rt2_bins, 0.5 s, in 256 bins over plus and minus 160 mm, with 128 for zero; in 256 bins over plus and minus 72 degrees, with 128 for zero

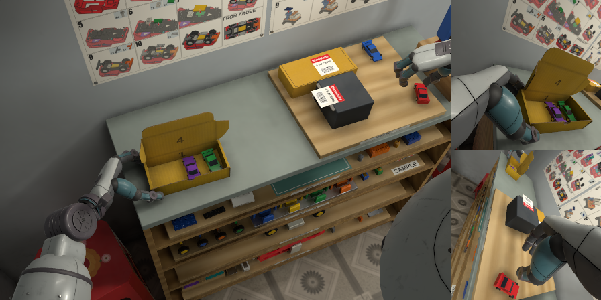R 749 -468 909, 25 -8 -97, 35 94 1, 39, tips 21 28 153, 30 87 155, 6 87 155. L 703 273 829, 8 -82 -57, -100 -7 -4, 89, tips 22 -3 153, 29 -112 155, 6 -113 154. Base. Camera 62 267 1863, 53 -16 -83, -28 -96 0

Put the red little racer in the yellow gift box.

0 132 96 116 128 128 125 172 128 128 128 128 128 128 128 128 128 128 128 128 128 128 128 98 128 129 129 128 127 129 128 128 128 128 128 128
